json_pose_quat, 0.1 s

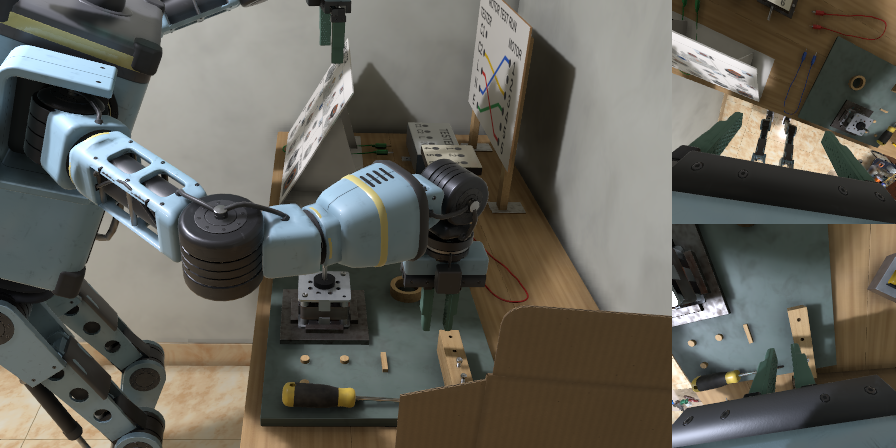R 553 -444 111, 0 1 -100, 99 -15 0, 21. L 482 46 376, 0 0 -100, 0 -100 0, 110. Base. Camera 232 -1248 734, 18 86 -48, 98 -19 3
{"right": {"position": [0.553, -0.444, 0.111], "rotation": [0.003, -0.758, -0.653, -0.005], "gripper": 0.021}, "left": {"position": [0.482, 0.046, 0.376], "rotation": [0.000, 1.000, 0.000, 0.001], "gripper": 0.110}, "base": [0.000, 0.000, 0.000]}

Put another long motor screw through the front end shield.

{"right": {"position": [0.570, -0.473, 0.105], "rotation": [0.000, -0.652, -0.759, -0.005]}, "left": {"position": [0.482, 0.046, 0.375]}}
